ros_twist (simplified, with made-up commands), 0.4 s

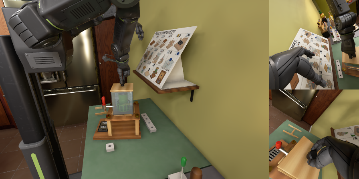R 373 -25 327, -4 -9 -99, 32 94 -10, 25, tips 13 21 104, 20 58 105, 5 60 105, -9 35 48, -18 34 43. L 494 102 553, 0 0 -100, -50 87 0, 79, tips 12 7 104, 20 -86 105, 6 -85 105, -8 -33 55, -18 -33 50. Base. Camera 243 -731 549, 26 90 -36, 96 -29 -2

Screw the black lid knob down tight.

right_twist: {linear: {x: 0.001, y: -0.001, z: 0.000}, angular: {x: 0.00, y: -0.01, z: -1.28}}
right_gripper: {position: 0.011}
right_thumb: {thumb_x: 0.000, thumb_y: 0.000, thumb_z: 0.000}
right_index: {index_x: 0.000, index_y: 0.000, index_z: 0.000}
right_middle: {middle_x: 0.000, middle_y: 0.000, middle_z: 0.000}
right_ring: {ring_x: 0.000, ring_y: 0.000, ring_z: 0.000}
right_little: {little_x: 0.000, little_y: 0.000, little_z: 0.000}
left_twist: {linear: {x: 0.000, y: -0.002, z: 0.000}, angular: {x: 0.00, y: 0.00, z: 0.00}}
left_gripper: {position: 0.080}
left_thumb: {thumb_x: 0.000, thumb_y: 0.000, thumb_z: 0.000}
left_index: {index_x: 0.000, index_y: 0.000, index_z: 0.000}
left_middle: {middle_x: 0.000, middle_y: 0.000, middle_z: 0.000}
left_ring: {ring_x: 0.000, ring_y: 0.000, ring_z: 0.000}
left_little: {little_x: 0.000, little_y: 0.000, little_z: 0.000}
cmd_vel: {linear: {x: 0.000, y: 0.000}, angular: {z: 0.000}}
